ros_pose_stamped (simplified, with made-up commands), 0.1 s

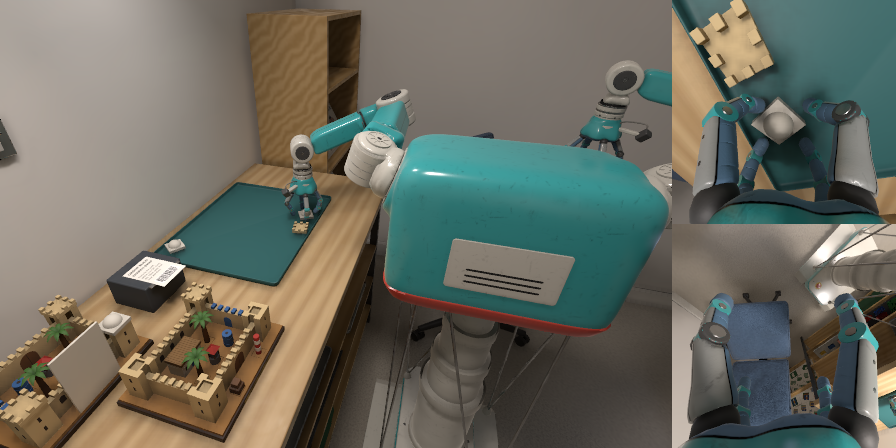R 345 -240 260, 0 0 -100, 0 100 0, 126, tips 0 -73 123, 72 0 123, 0 72 123, -72 0 123. L 286 521 26, 0 0 -100, -49 87 0, 57, tips 0 35 123, 36 0 123, 0 -36 123, -35 0 123. Base. Camera -661 158 632, 81 22 -54, 27 -96 1
right_pose: {position: {x: 0.3450, y: -0.2395, z: 0.2603}, orientation: {x: 0.000, y: -1.000, z: 0.000, w: 0.001}}
right_gripper: {position: 0.1261}
right_thumb: {thumb_x: 0.0000, thumb_y: -0.0726, thumb_z: 0.1232}
right_index: {index_x: 0.0724, index_y: 0.0000, index_z: 0.1233}
right_middle: {middle_x: 0.0000, middle_y: 0.0724, middle_z: 0.1233}
right_ring: {ring_x: -0.0724, ring_y: 0.0000, ring_z: 0.1233}
left_pose: {position: {x: 0.2860, y: 0.5208, z: 0.0262}, orientation: {x: 0.256, y: -0.967, z: -0.001, w: 0.002}}
left_gripper: {position: 0.0575}
left_thumb: {thumb_x: 0.0000, thumb_y: 0.0353, thumb_z: 0.1229}
left_index: {index_x: 0.0355, index_y: 0.0000, index_z: 0.1231}
left_middle: {middle_x: 0.0000, middle_y: -0.0355, middle_z: 0.1232}
left_ring: {ring_x: -0.0355, ring_y: 0.0000, ring_z: 0.1230}
base: {forward: 0.0000, left: 0.0000, turn_left: 0.000}

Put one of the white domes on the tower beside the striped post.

right_pose: {position: {x: 0.3447, y: -0.2396, z: 0.2604}, orientation: {x: 0.000, y: -1.000, z: 0.000, w: 0.000}}
left_pose: {position: {x: 0.2864, y: 0.5209, z: 0.0198}, orientation: {x: 0.255, y: -0.967, z: -0.001, w: 0.001}}
left_gripper: {position: 0.0484}
left_thumb: {thumb_x: 0.0000, thumb_y: 0.0314, thumb_z: 0.1230}
left_index: {index_x: 0.0311, index_y: 0.0000, index_z: 0.1231}
left_middle: {middle_x: 0.0000, middle_y: -0.0311, middle_z: 0.1232}
left_ring: {ring_x: -0.0310, ring_y: 0.0000, ring_z: 0.1230}
base: {forward: -0.0001, left: 0.0000, turn_left: 0.000}
